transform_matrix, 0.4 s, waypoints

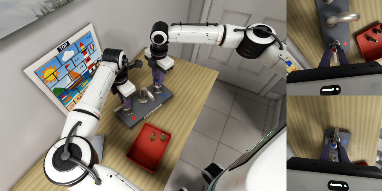R 573 -17 89, 2 1 -100, -99 -12 -2, 25. L 551 172 89, 2 0 -100, -99 -13 -2, 25. Base. Camera 174 281 660, 52 -28 -81, -54 -84 -6
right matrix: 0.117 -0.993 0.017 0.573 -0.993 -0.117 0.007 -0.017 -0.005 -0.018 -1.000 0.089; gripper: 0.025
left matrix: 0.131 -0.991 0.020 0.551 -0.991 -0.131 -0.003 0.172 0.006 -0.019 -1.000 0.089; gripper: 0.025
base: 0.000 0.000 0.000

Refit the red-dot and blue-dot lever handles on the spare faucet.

right matrix: 0.118 -0.993 -0.002 0.574 -0.993 -0.118 0.001 -0.017 -0.001 0.002 -1.000 0.087; gripper: 0.041
left matrix: 0.131 -0.991 -0.002 0.551 -0.991 -0.131 0.000 0.172 0.000 0.002 -1.000 0.088; gripper: 0.041
